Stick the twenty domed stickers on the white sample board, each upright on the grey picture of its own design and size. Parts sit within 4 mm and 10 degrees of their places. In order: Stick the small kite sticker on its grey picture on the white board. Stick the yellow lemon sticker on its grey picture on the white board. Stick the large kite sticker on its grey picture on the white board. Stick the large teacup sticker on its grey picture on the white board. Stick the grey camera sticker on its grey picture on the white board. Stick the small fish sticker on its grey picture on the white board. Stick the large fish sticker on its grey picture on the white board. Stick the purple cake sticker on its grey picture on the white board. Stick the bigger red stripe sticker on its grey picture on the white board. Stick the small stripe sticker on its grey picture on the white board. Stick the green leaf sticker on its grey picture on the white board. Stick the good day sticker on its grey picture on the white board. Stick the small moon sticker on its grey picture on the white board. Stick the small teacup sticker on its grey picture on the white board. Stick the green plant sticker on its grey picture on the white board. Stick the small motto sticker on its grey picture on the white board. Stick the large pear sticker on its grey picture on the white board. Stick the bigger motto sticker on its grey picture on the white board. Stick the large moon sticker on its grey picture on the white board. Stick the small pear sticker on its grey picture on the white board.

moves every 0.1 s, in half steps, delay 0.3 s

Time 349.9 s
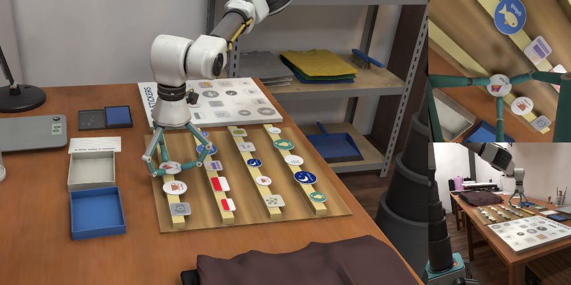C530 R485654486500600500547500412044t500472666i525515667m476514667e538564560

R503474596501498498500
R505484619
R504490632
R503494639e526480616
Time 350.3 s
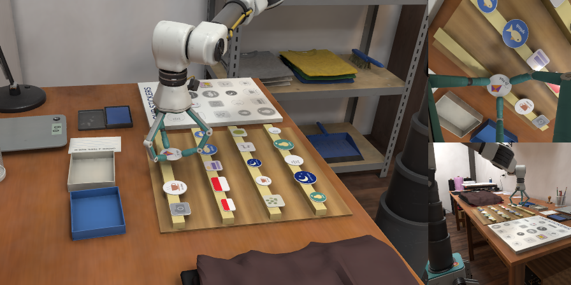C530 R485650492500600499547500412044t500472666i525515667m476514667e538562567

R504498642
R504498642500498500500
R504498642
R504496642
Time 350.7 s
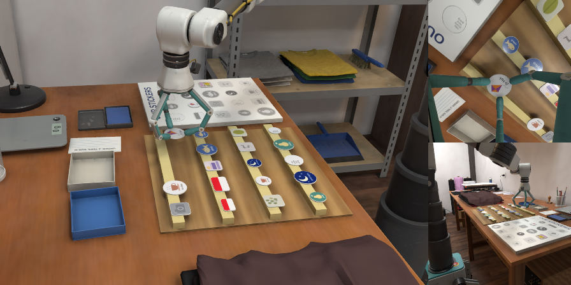C530 R485648517500600500547500412044t500472666i525515667m476514667e541560586

R504498642
R504496642
R504498642
R504496642503498500500e544464571
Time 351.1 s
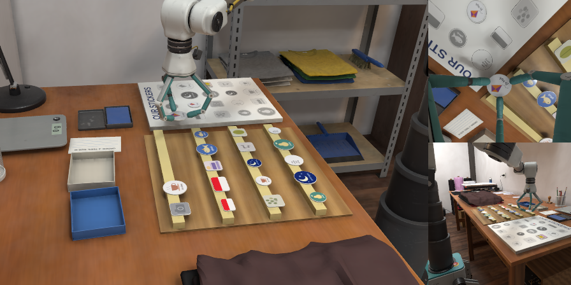C530 R485648541500600500548500412044t500472666i525515667m476514667e547556604

R502496640e544462566
R502496643
R502498643i486492494m513492494
R504500642
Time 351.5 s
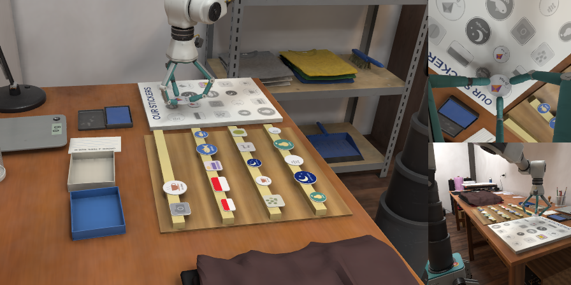C530 R485648566500600500549500413044t500472666i525515667m476514667e555551618

R503504639
R502514622499498502500
R503528602
R503536571
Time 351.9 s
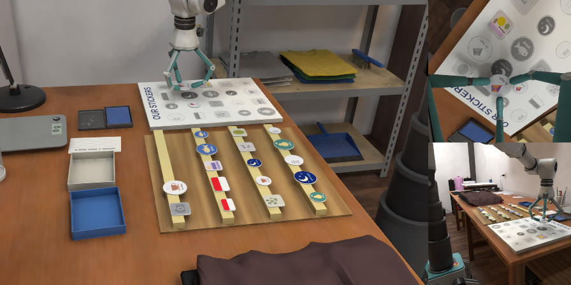C530 R485648590500600500549500413044t500472666i525515667m476514667e562545628

R504536542
R503528521
R502518507
R502510501
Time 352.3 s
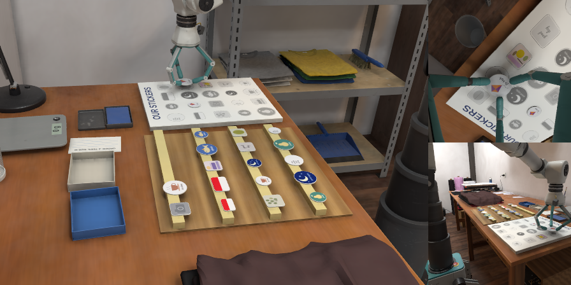C530 R485653607500600499550499413044t500472666i525515667m476514667e567543632

hold
hold
hold
Rt500505498i493496497m507496497
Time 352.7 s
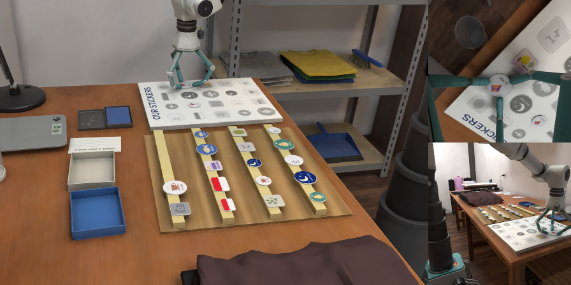C530 R485657609500600500550500413044t500472666i525515667m476514667e567545631

Rt500501500i500500501m501500500
Rt500499500i501500500m499500500
Ri501501500m499501500
hold
Rt500499501
hold
Rt500498501
Rt500498501
R503492497
R504482495
R503466487t500498501
R503454471t500500499m499500500
R504450446t500501500
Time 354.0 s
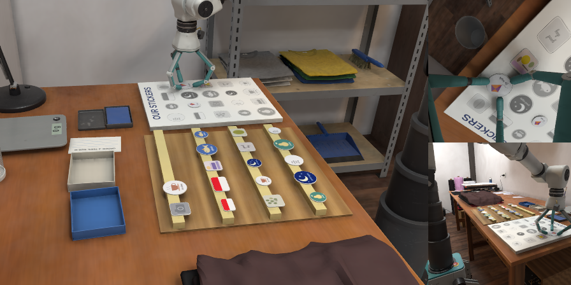C530 R485657609500600500550500413046t500471667i526515667m475515667e567545631

R503454419t500501500e486494491
R505466392t500500501e474504478
R506480372t500499500e465512468
R505490360500502500500e462528458
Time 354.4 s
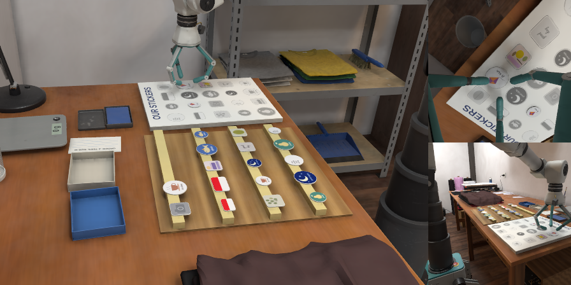C530 R485651605500600500550500413047t500470667i526515667m474515667e567543632

R505496358e456530450
R505496358e455534444
R506496356
R508498357
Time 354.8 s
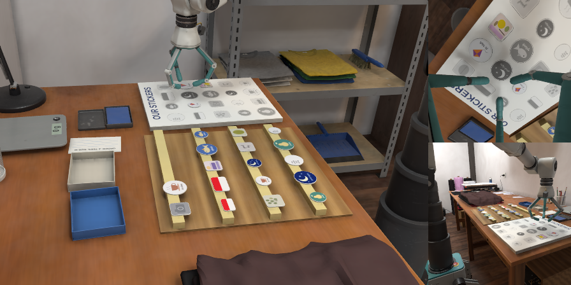C530 R486647585500600500549500413047t500470667i526515667m474515667e562544628

R506496359
R506498359500502500500
R505496358
R506498359
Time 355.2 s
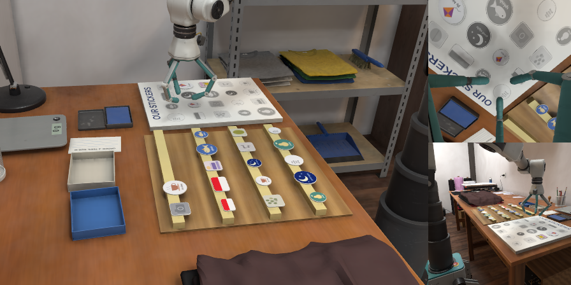C530 R486647561500600500549500413047t500470667i526515667m474515667e555550618

R506498359e458524407
R506498359e459520403
R505496358
R506498359
